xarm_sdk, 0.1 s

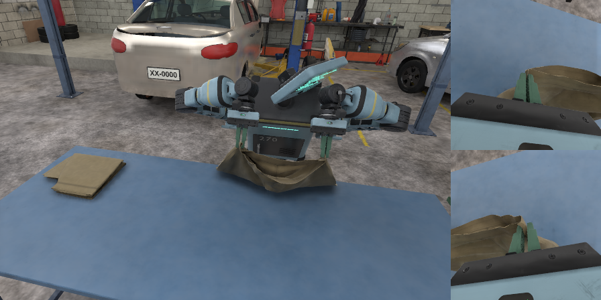R 549 -147 1097, 52 0 -85, 0 -100 0, 8. L 546 150 1097, 52 0 -85, 0 -100 0, 3. Base. Camera 1409 -44 1588, -85 -15 -51, -19 98 2
right.set_servo_cartesian([548.8, -147.2, 1097.2, -179.9, -31.3, 0.1])
right.set_gripper_position(62)
left.set_servo_cartesian([546.2, 149.7, 1097.0, -179.9, -31.5, 0.1])
left.set_gripper_position(24)
base.move(0.0, 0.0, 0.0)

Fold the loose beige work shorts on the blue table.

right.set_servo_cartesian([549.8, -147.3, 1096.9, -180.0, -31.3, 0.2])
right.set_gripper_position(49)
left.set_servo_cartesian([547.2, 149.9, 1096.7, -179.9, -31.4, 0.1])
left.set_gripper_position(0)
